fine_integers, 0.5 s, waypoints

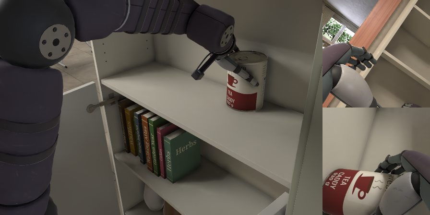R 492 -624 431, 28 -65 -71, 92 39 0, 96, tips 15 -14 140, 21 97 141, 4 98 141, -12 98 136, -28 101 121. L 502 55 601, -13 -99 -4, -90 14 -42, 114, tips 15 24 137, 21 -109 141, 4 -109 141, -13 -110 136, -28 -111 118. Camera -274 -501 753, 87 12 -48, 10 -99 -7
49187,-62427,43075,13449,20247,-5524,9646,1530,-1381,13962,2100,9708,14059,402,9822,14053,-1249,9775,13589,-2750,10060,12110,50157,5454,60109,8733,-15945,14048,11420,1504,2438,13741,2106,-10928,14061,398,-10931,14050,-1255,-10998,13595,-2802,-11108,11814

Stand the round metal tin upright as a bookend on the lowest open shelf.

49174,-62430,43131,13457,20241,-5522,7874,1578,1687,14255,2007,8198,14076,393,9077,14060,-1265,9349,13588,-2742,10270,12130,50134,5445,60120,8724,-15951,14063,11420,1504,2438,13741,2106,-10928,14061,398,-10931,14050,-1255,-10998,13595,-2802,-11108,11814
